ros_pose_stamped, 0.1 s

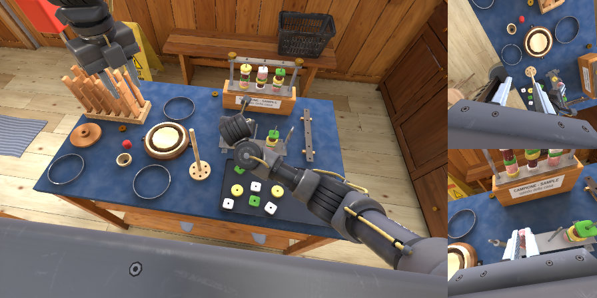R 617 17 146, 71 -2 -70, -3 -100 0, 13. L 465 280 421, 0 0 -100, 78 -62 0, 44. Base. Head 7 58. Camera 116 8 756, 53 6 -85, 12 -99 0
right_pose: {position: {x: 0.6175, y: 0.0166, z: 0.1459}, orientation: {x: 0.923, y: -0.013, z: 0.384, w: 0.003}}
right_gripper: {position: 0.0127}
left_pose: {position: {x: 0.4647, y: 0.2800, z: 0.4214}, orientation: {x: 0.901, y: 0.435, z: 0.000, w: 0.000}}
left_gripper: {position: 0.0443}
base: {forward: 0.0000, left: 0.0000, turn_left: 0.000}
head: {pan: 0.122, tilt: 1.012}

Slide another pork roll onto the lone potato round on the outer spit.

right_pose: {position: {x: 0.6172, y: 0.0158, z: 0.0950}, orientation: {x: 0.925, y: -0.012, z: 0.381, w: 0.005}}
left_pose: {position: {x: 0.4667, y: 0.2800, z: 0.4207}, orientation: {x: 0.901, y: 0.435, z: 0.000, w: 0.000}}
head: {pan: 0.121, tilt: 1.012}
